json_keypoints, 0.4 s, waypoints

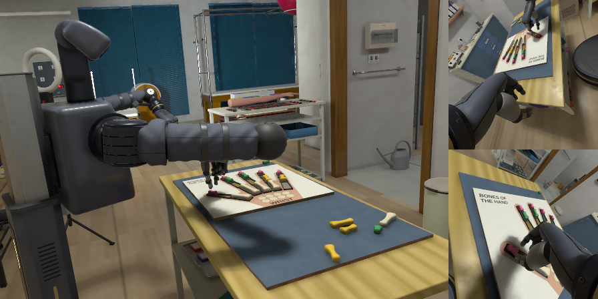R 441 -24 68, 0 -1 -100, 91 41 0, 10, tips 15 28 124, 15 65 125, 7 42 69, -10 40 61, -22 40 55. L 520 411 162, 0 0 -100, -24 97 0, 20, tips 15 -23 125, 15 -71 126, 7 -44 74, -10 -41 66, -21 -39 60. Base. Camera -249 -1002 463, 59 77 -23, 78 -62 -8
{"right": {"points": [440.6, -23.0, 187.7, 427.0, -30.0, 67.7, 454.8, -17.6, 67.7], "thumb": [15.2, 28.4, 124.2], "index": [15.1, 65.3, 125.4], "middle": [6.7, 42.4, 68.8], "ring": [-9.9, 40.0, 61.0], "little": [-21.5, 39.7, 55.3]}, "left": {"points": [519.8, 410.5, 281.7, 515.2, 429.9, 161.7, 524.9, 391.3, 161.7], "thumb": [14.7, -22.5, 124.5], "index": [15.1, -71.0, 126.0], "middle": [6.7, -43.6, 73.5], "ring": [-9.9, -40.5, 66.0], "little": [-21.1, -38.8, 59.8]}, "base": [0.0, 0.0, 0.000]}

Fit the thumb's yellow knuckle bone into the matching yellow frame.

{"right": {"points": [467.4, -161.4, 197.4, 456.2, -171.6, 77.4, 479.7, -152.8, 77.4], "thumb": [15.3, 27.7, 124.3], "index": [15.0, 65.1, 125.3], "middle": [6.3, 42.3, 72.7], "ring": [-9.9, 40.6, 65.9], "little": [-20.8, 39.5, 59.4]}, "left": {"points": [519.8, 409.8, 282.1, 515.2, 429.2, 162.1, 524.9, 390.8, 162.1], "thumb": [14.9, -22.2, 124.5], "index": [14.3, -71.5, 125.8], "middle": [6.6, -43.2, 73.3], "ring": [-9.9, -40.2, 65.5], "little": [-20.9, -38.7, 59.7]}}
